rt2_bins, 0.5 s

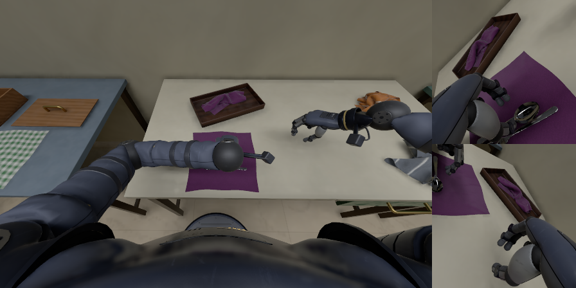R 446 -326 953, 6 6 -100, 70 71 9, 30, tips 15 24 124, 24 69 125, 6 69 125, -10 40 66, -21 39 60. L 383 -56 908, 1 0 -100, -100 10 -1, 33, tips 15 -23 125, 23 -71 126, 7 -70 126, -10 -40 66, -21 -39 59. Base. Head 0 57. Camera 120 -1 1401, 54 0 -84, 0 -100 0

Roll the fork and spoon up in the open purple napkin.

0 128 128 128 128 128 128 176 128 128 128 128 128 128 128 128 128 128 128 128 128 128 128 137 171 142 127 122 91 239 130 116 124 128 134 126 127 134 125 128 128 127 128 128 126 128 128 128 128 128
